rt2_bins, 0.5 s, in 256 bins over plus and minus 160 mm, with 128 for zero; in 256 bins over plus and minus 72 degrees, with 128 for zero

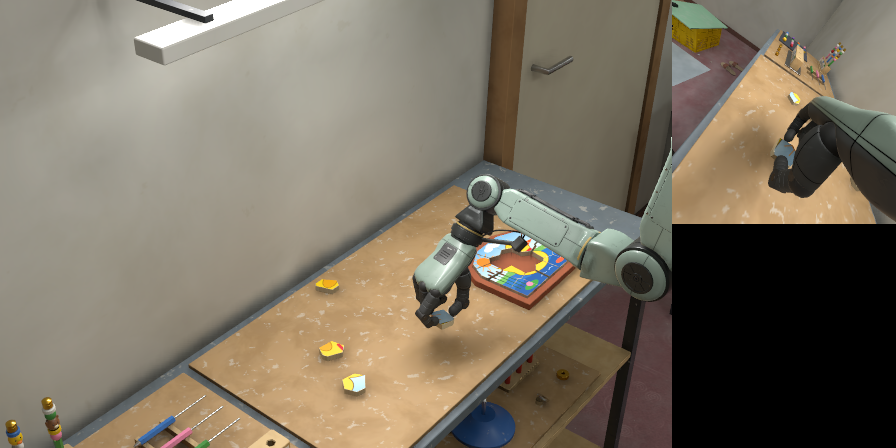R 492 106 60, 1 1 -100, 19 98 1, 17, tips 23 31 129, 23 80 131, 8 54 76, -14 51 68. Base. Camera -359 1302 1227, 58 -61 -54, -74 -68 -2

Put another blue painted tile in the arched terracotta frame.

0 144 26 128 128 129 133 252 128 128 128 128 128 128 128 128 128 128 128 128 128 128 128
